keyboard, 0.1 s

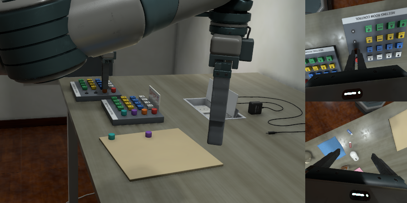R 133 252 670, 0 100 0, 21 0 98, 128. L -187 476 1665, 0 100 1, -30 -1 95, 9. Base. Camera 534, 2 31 95, 100 -5 0

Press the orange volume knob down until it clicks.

R> w1 L> d7 r4 s12
